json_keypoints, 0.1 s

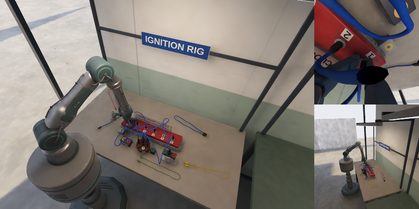R 421 -285 104, 36 10 -93, -16 99 4, 19. Base. Camera -422 -558 1179, 70 4 -71, 7 -100 2
{"arm": {"points": [377.0, -296.5, 214.7, 423.9, -304.1, 102.8, 417.7, -265.2, 104.5]}, "base": [0.0, 0.0, 0.000]}

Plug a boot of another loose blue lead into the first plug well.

{"arm": {"points": [376.2, -296.6, 218.4, 423.8, -307.9, 106.3, 416.3, -261.3, 108.4]}, "base": [-0.1, 0.0, 0.000]}
